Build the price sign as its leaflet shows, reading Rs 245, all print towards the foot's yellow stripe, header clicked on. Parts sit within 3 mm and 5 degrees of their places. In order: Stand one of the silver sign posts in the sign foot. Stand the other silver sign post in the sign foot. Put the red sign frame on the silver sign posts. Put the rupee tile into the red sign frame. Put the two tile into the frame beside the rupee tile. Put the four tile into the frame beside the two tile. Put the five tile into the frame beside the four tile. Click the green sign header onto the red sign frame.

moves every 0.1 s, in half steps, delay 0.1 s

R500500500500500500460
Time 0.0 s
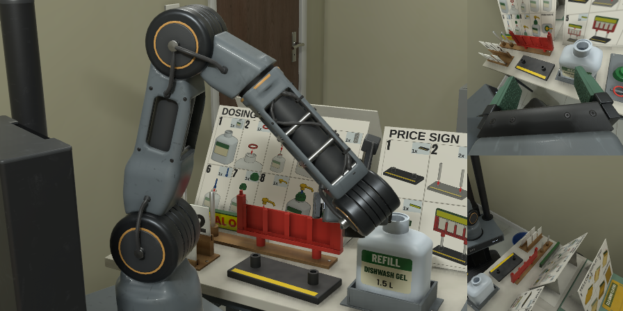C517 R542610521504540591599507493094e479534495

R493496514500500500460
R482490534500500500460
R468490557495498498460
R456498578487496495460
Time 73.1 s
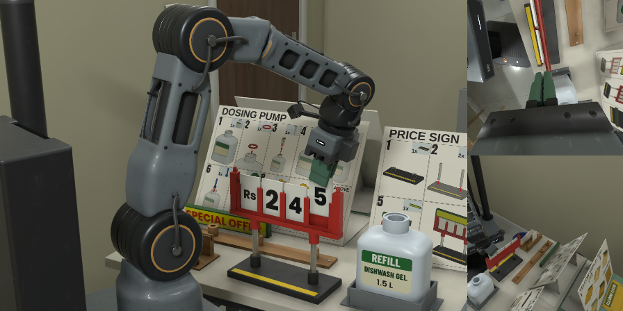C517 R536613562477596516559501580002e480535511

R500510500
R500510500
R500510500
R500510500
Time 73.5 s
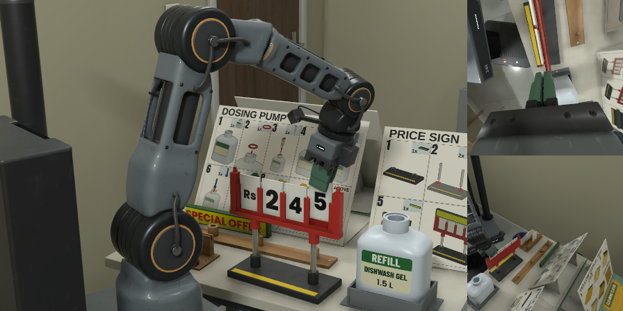C517 R535616562477596516559501580002e481536511

R500510500
R500510500
R500512500
R500512500
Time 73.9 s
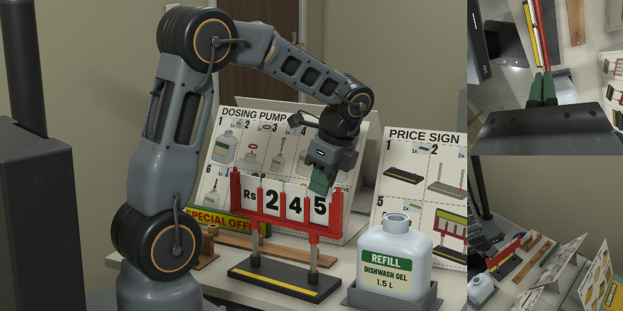C517 R535618562477596516559501580002e482536512

R502508499
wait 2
R500500500
hold
R500500500500500500520
R501498502
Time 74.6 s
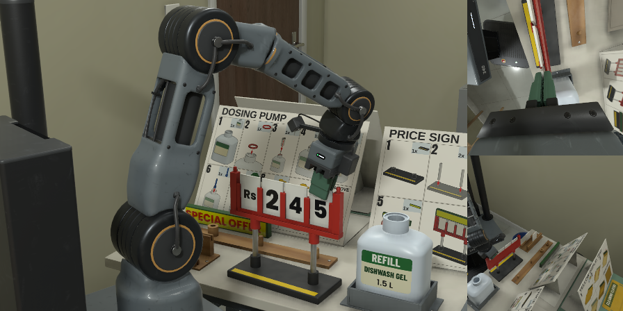C517 R536619562477596516559501580002e482536512

hold
hold
hold
hold
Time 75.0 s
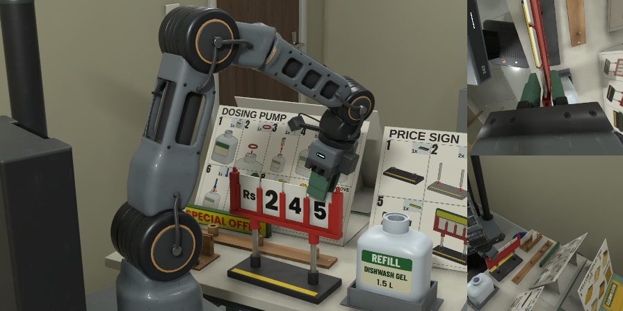C517 R536619563477596516559501580022e482536512

hold
hold
R501476502
R499454507
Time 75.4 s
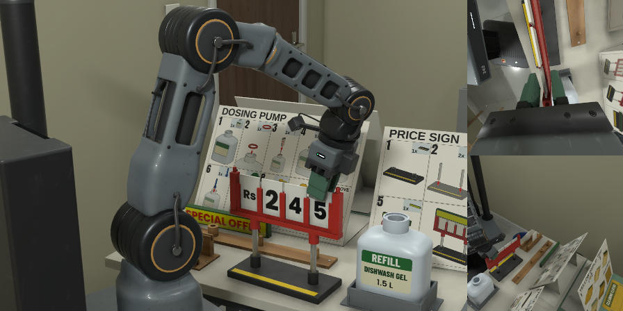C517 R536618563476596516559501580022e482536512

R486452528
R472464551499498498510
R461486571498498496500
R453506582496498495500
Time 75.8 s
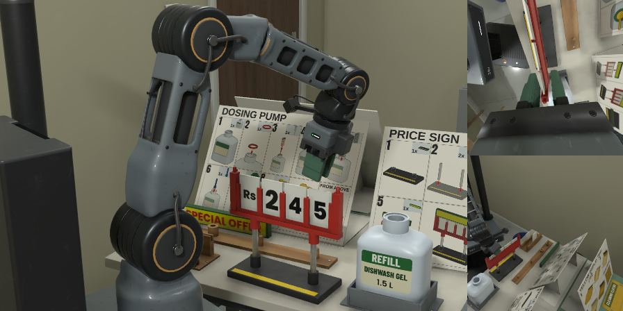C517 R533610569477596516559501581022e480535512

R451522587495498493500
R452528586497498493500
R453534583497498493500
R453536583497498493500
